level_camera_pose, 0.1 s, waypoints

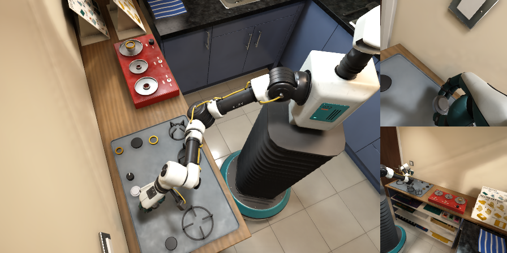R -144 937 169, 0 100 0, -88 0 -47, 32, tips 15 23 124, 24 69 125, 7 70 125, -10 43 56, -22 42 51. Base. Camera 1975, 0 87 49, 100 0 0
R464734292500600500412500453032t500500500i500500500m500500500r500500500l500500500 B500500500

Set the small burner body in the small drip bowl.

R464733294501600500411500454018t502516496i499491498m500491497
